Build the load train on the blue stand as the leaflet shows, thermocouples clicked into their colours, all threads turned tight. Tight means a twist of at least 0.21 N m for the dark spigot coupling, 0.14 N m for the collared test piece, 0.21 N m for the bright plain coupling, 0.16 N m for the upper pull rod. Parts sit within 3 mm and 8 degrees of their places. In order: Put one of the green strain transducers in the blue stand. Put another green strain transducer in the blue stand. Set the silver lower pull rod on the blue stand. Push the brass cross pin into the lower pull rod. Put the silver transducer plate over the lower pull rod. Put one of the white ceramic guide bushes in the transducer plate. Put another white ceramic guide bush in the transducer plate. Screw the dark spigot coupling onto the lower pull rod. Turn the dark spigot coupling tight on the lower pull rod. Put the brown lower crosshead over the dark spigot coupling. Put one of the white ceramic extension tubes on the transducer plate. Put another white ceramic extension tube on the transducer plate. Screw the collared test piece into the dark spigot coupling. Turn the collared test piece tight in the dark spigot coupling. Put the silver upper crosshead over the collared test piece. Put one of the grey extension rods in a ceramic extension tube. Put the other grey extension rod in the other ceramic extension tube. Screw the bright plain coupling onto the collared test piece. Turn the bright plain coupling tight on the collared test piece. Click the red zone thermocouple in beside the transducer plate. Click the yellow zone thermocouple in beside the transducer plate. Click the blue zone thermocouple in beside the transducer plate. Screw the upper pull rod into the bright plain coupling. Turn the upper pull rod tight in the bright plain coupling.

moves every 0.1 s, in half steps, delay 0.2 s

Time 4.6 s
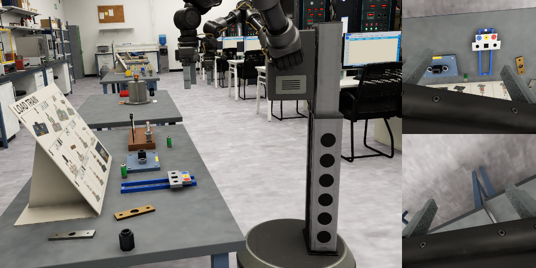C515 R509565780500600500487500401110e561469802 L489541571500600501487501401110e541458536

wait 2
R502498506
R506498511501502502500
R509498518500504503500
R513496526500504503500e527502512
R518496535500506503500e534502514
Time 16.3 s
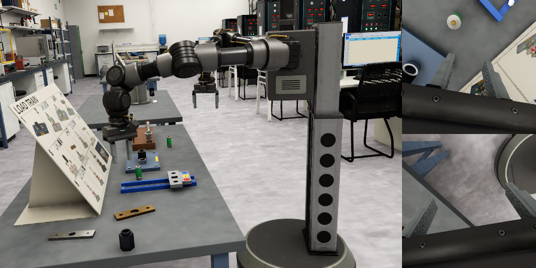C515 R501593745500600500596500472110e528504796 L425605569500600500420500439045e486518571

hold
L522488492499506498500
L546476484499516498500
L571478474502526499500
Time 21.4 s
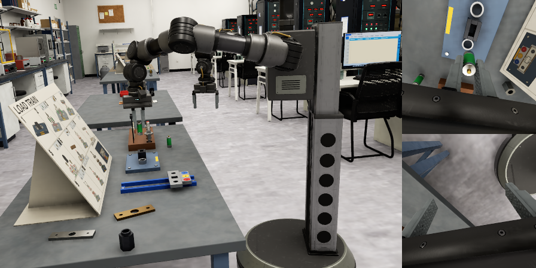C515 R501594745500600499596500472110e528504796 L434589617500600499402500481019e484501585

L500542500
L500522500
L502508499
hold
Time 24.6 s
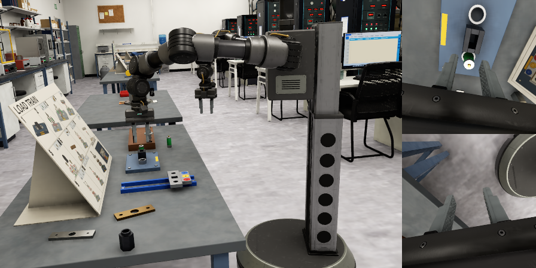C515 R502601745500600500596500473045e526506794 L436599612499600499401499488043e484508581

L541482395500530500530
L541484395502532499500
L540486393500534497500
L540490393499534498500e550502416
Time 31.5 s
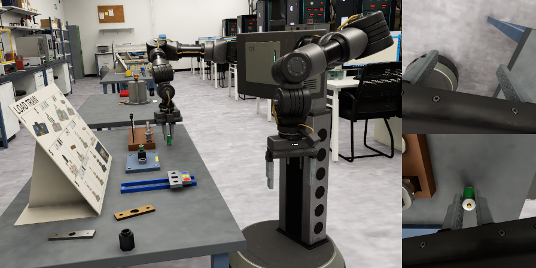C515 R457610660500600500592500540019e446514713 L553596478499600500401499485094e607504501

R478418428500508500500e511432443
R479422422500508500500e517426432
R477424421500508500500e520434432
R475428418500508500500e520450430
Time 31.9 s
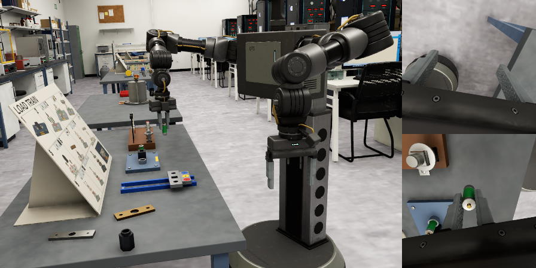C515 R454594649500600500593500536019e447502704 L553596478499600500401499485094e607504501

R474434413500508500500e522460426
R473444409500508500500e532454415
R469452404498508501500e539462407
R468470400500508503500e538486400
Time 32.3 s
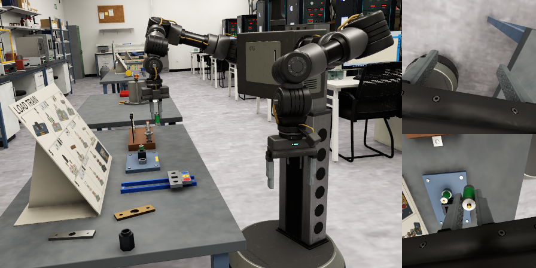C515 R449579632500600500595500530019e451490689 L553595478499600500401499485094e607504501

R471494400498508501500e534514396
R472532407500508500500e533538397
R474566423498508501500e524562409
R483590447498508501500e511580434
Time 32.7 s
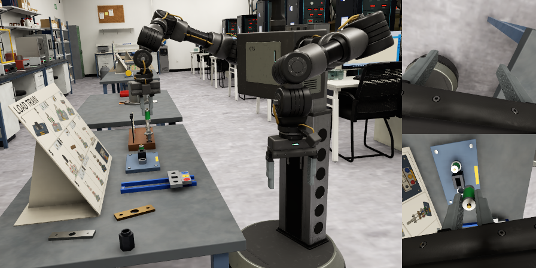C515 R443573614500600500597500525019e459486669 L553595478499600500401499485094e607504501

R489600468498508501500
R493592485
R495576494500504503500
R499558498
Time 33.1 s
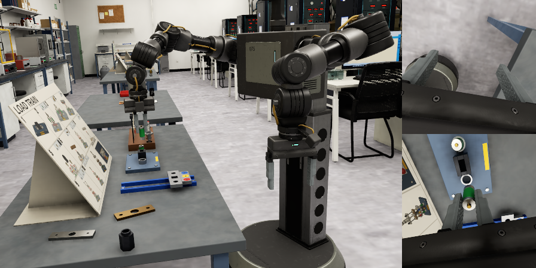C515 R439586599500600500598500520019e462501653 L553596478499600500401499485094e607504501

R500542500500502500500
R501522502
hold
hold
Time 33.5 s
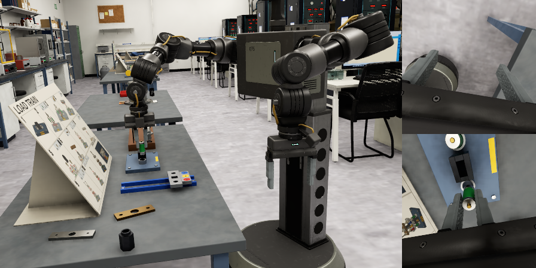C515 R438601597499600500598501517019e463511651 L553596478499600500401499485094e607504501

hold
hold
R496508498
R495516497
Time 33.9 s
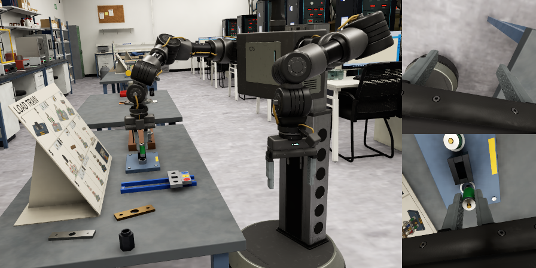C515 R438603598500600500599500517019e462511651 L553596478499600500401499485094e607504501

R497520497
R499518498501500502500
R500516500
R501518502
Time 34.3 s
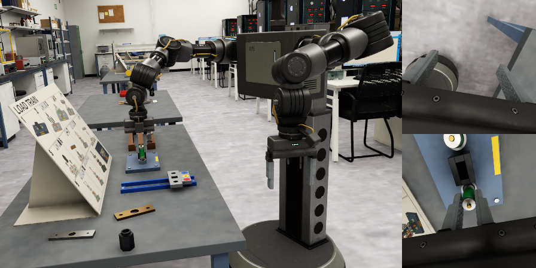C515 R437606597500600500599500517019e463514649 L553596478499600500401499485094e607504501

R501516502
R498514501
hold
hold
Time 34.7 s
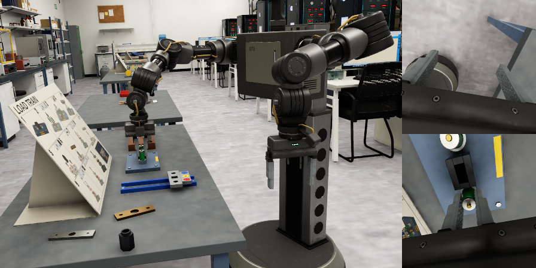C515 R438609597499600501599501517019e464516648 L553596478499600500401499485094e607504501

hold
R500502500500500500513
hold
hold
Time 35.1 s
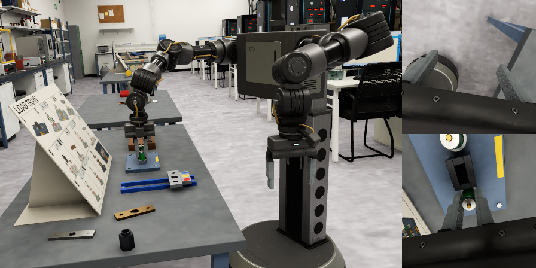C515 R437610597499600501599501517019e464517648 L553596478499600500401499485094e607504501

hold
R501494502
R501474502
R500454503
R499442518
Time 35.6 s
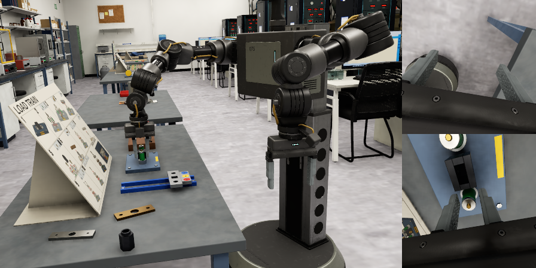C515 R437610597499600501599501517032e464517648 L553596478499600500401499485094e607504501

R500440541500500497506
R496444572e460440581
R497452595
R497460608500500500500
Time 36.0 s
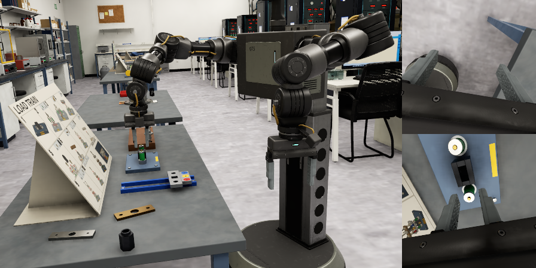C515 R438601599499600501599501517032e460508654 L553596478499600500401499485094e607504501

R499464611
R498468609
R498472612e481472610
R498476612e488474610
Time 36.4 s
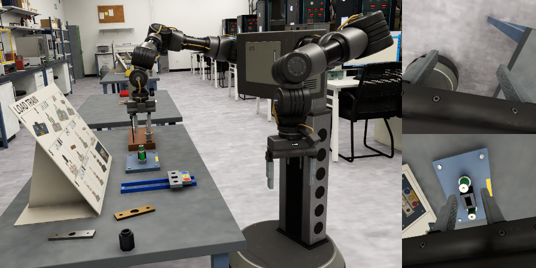C515 R437590621499600500599501517038e452499677 L553595478499600500401499485094e607504501

R498480612e494480610
R498486607e499490604
R499494598e502496596
R499506575e502504570
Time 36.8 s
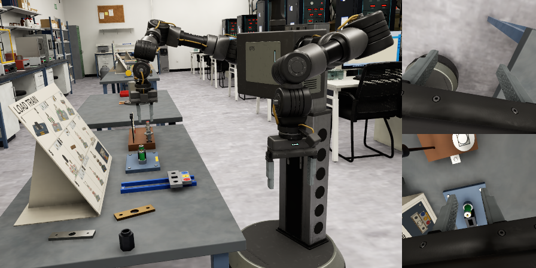C515 R436585641499600500599501517038e449493700 L553596478499600500401499485094e607504501

R499516552500500500500e502508550
R500514526
R499506508
hold
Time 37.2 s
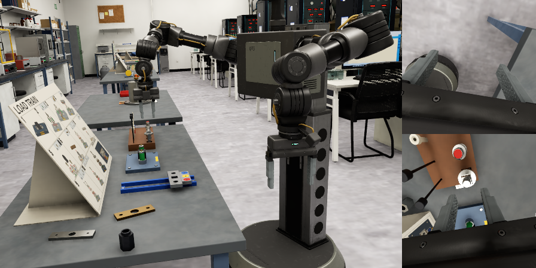C515 R436586661500600500599500517038e449494716 L553595478499600500401499485094e607504501

hold
hold
R500496500 L500496500
R500486500e500486500 L500486500e500486500
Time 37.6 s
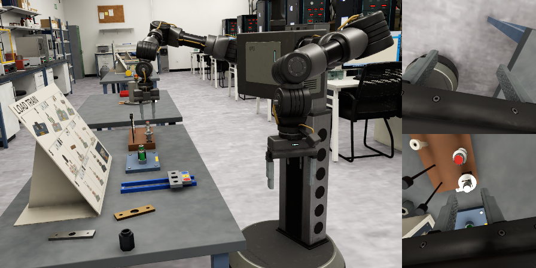C515 R436586662500600500599500517038e449494717 L553596478499600500401499485094e607504501

R502470499e500470500 L500470500e500470500
R502456499e500458500 L500456500e500458500
R501446502e501452502 L501446502e501452502
R500450500e501454502 L501450502e501454502
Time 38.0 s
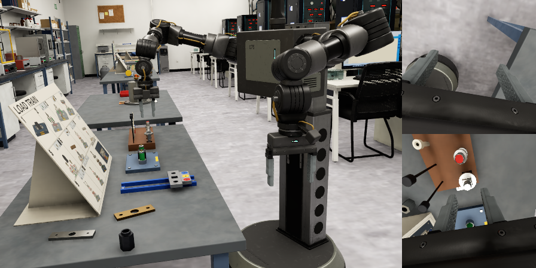C515 R436583662500600500599500517038e449491717 L553592478499600500401499485094e607501501

R500458500e500460500 L501456502e500460500
R500462500e500460500 L500460500e500462500
R500460500e500460500 L499460498e500460500
R500460500e500460500 L500462500e500460500
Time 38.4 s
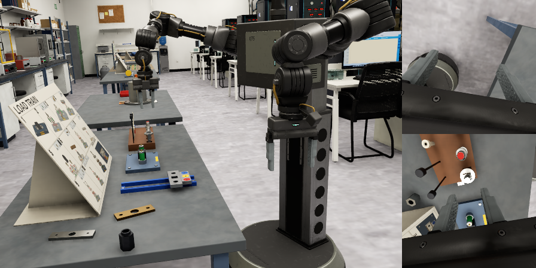C515 R436574662500600500599500517038e450482717 L553583478499600500401499485094e607492501

R500462500e500462500 L501462502e500460500
R500462500e500462500 L501462502e500462500
R500462500e500462500 L500462500e500462500
R500464500e500462500 L500464500e499462498
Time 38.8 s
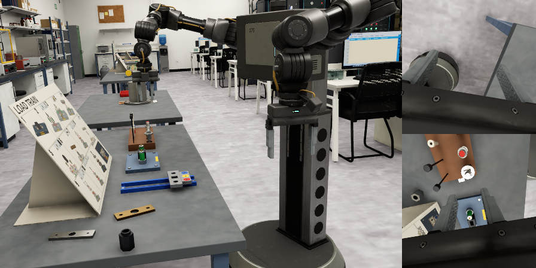C515 R436565662500600500599500517038e450474717 L553574478499600500401499485094e607484501

R500472500e497468500 L500472500e497466500
Re497480500 Le497480500
hold
hold
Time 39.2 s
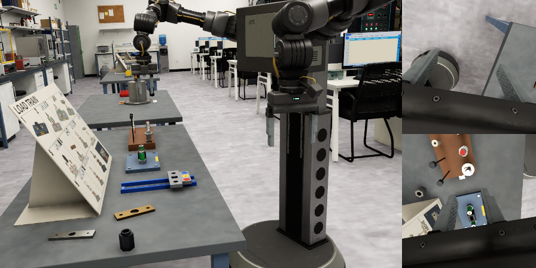C515 R436558662500600500599500517038e449466717 L553567478499600500401499485094e607476501

R500498500
hold
hold
R501524502
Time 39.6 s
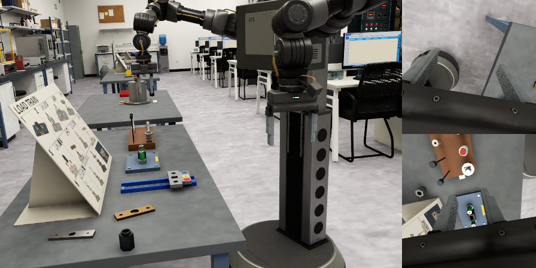C515 R436558662500600500599500517038e449465717 L553567478499600500401499485094e607475501

R500552500
R498574501
R498580501
R501574502
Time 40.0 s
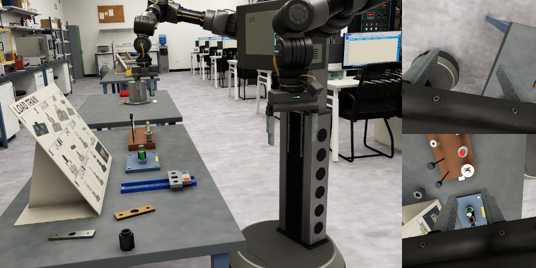C515 R436561662500600500599500517038e448468716 L553567478499600500401499485094e607475501

R501562502499502498500
R500564500e494536489
R500572500e494540487
R500566500e496542485
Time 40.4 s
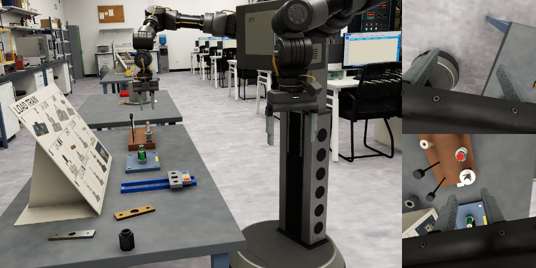C515 R436576662500600500599500517038e446478714 L553567478499600500401499485094e607475501

R500550500e497530493
R500526500
hold
hold
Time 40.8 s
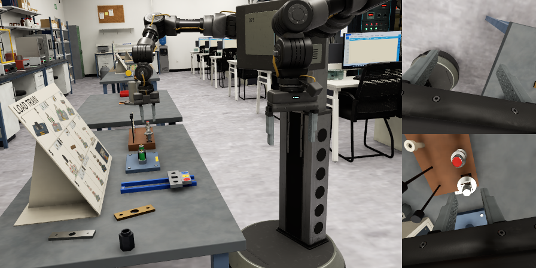C515 R436591662501600500599499516038e445486711 L553567478499600500401499485094e607475501

hold
hold
R496506498
R493514495501500502500
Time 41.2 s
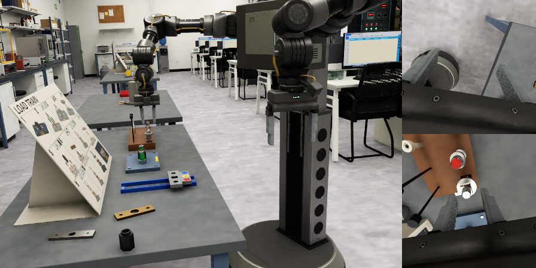C515 R436592662501600500599500516038e445487711 L553567478499600500401499485094e607475501

R493526495e499526496 Le500500500
R496532498e500540500
R500534500
R501530502
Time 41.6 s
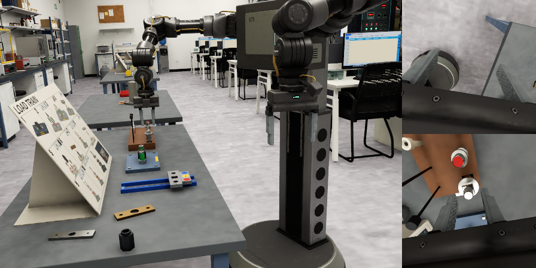C515 R435595661500600500599500516038e445489709 L553567478499600500401499485094e607475501

R501524502
R500516500
hold
hold
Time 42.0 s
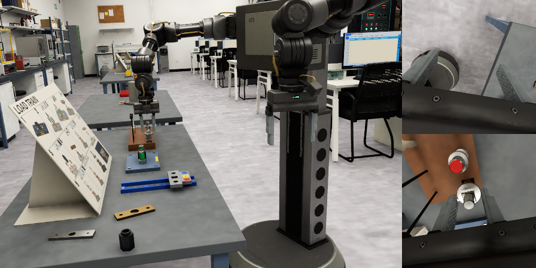C515 R435601661500600501599500516038e445495709 L553566478499600500401499485094e607475501

hold
R500500500498500501462
hold
hold
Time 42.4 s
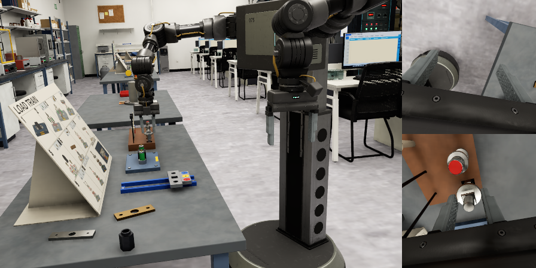C515 R435602661500600500599500516038e445496709 L553567478499600500401499485094e607475501

hold
hold
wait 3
R501482502
R500462500
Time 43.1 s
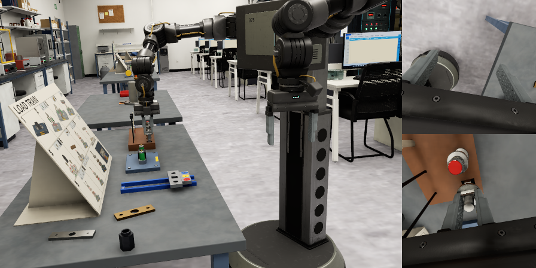C515 R435602661499600500599501516020e445496709 L553567478499600500401499485094e607475501

R500436497
R501418492
R501414463
R501422435e501448448
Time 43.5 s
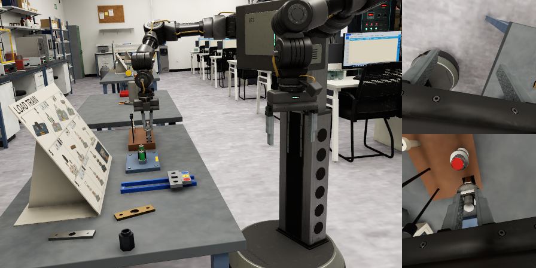C515 R435598661499600500599501516020e445492711 L553567478499600500401499485094e607475501

R501442409
R501460396
R503480392
R503492392500498500500
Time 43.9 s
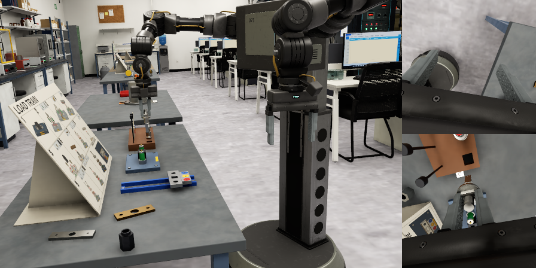C515 R435580650499600500599501516020e445482703 L553566478499600500401499485094e607476501

R503500392
R502506393
R502516401
R502524413e534520408
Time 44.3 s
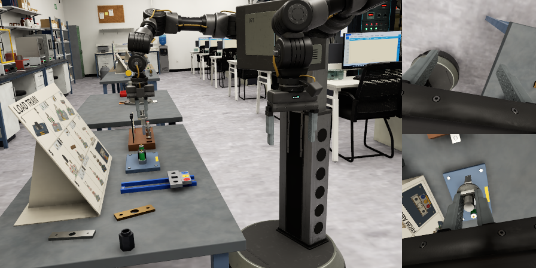C515 R436578627500600500599500517020e448483681 L553566478499600500401499485094e607475501

R501528438
R499528460
R499520483
hold
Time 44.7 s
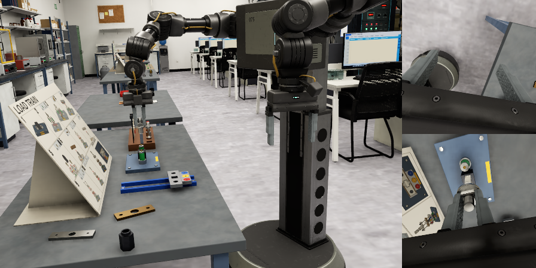C515 R436582609500600500599500517020e456488661 L553567478499600500401499485094e606475501

hold
hold
hold
R500506500498500501500
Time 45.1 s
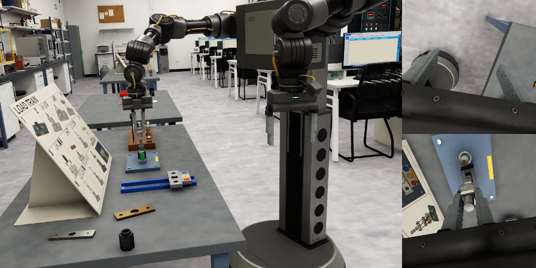C515 R436585606500600500599500517020e457490658 L553567478499600500401499485094e606475501

R500516503
R500518503
R500518503500498500500
R500524500
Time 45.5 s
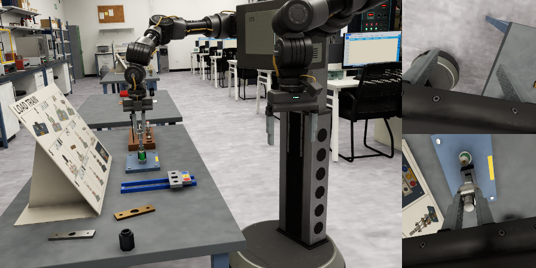C515 R436588607499600499599501517020e457491659 L553567478499600500401499485094e606475501

R500532500
R500536500
R500534500
R500526500
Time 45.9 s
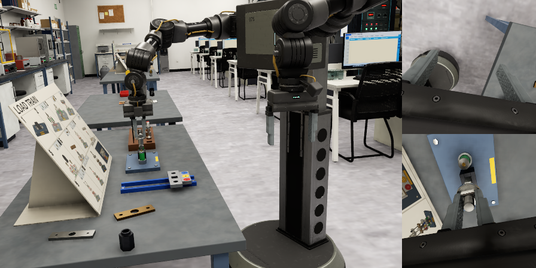C515 R436594607499600499598501518020e458495658 L553567478499600500401499485094e607475501

R500516500
hold
hold
hold
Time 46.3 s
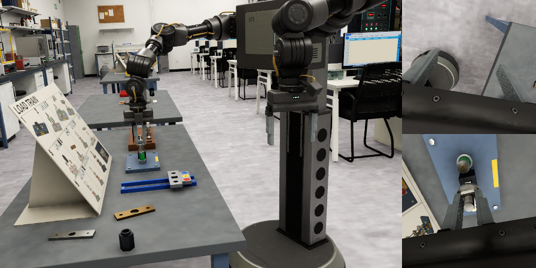C515 R436599606499600499598501518020e459500657 L553567478499600500401499485094e607475501

R500502500500500500514
hold
hold
hold
R501496502
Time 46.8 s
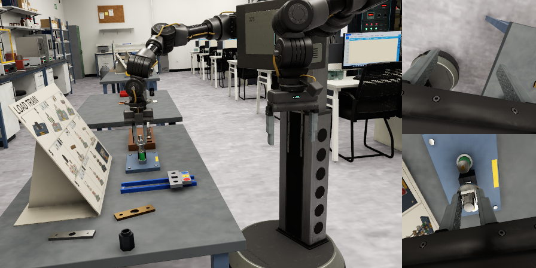C515 R436599606499600500598501518032e459500656 L553567478499600500401499485094e606475501

R501474502
R500450503
R500432513496504501500
R503428529492510499500
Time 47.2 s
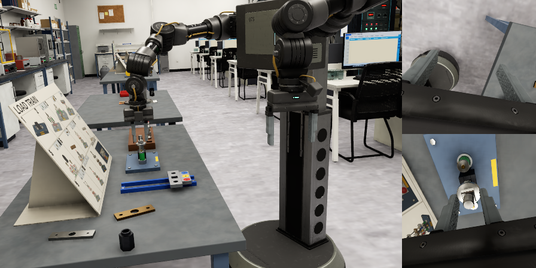C515 R436596606499600499598501518034e458499657 L553567478499600500401499485094e606475501

R503440562485514497500e449452615
R504458592479518496500
R505476609476522496500
R506488610475524497500
